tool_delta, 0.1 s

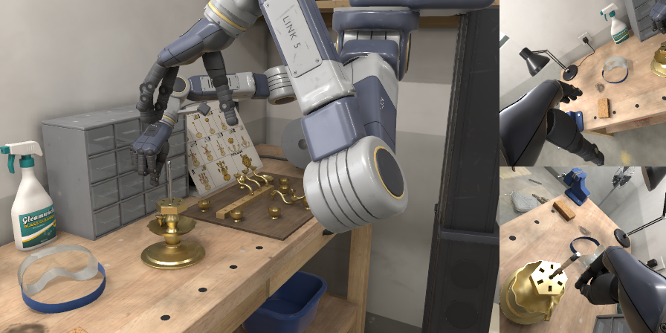R -223 354 1106, -1 100 -4, -44 -4 -89, 0, tips 8 48 122, 18 47 124, 6 43 73, -10 40 65, -21 39 59. L -82 123 694, 0 100 0, 96 0 -28, 96, tips 15 12 123, 21 -106 124, 4 -106 125, -13 -107 122, -28 -104 102. Base. Camera 536, 0 28 96, 100 0 0

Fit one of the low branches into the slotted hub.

R490497503502500507508t507483503i498517502m500501501r500500500l500500500 L500500500500500500500 B500500500
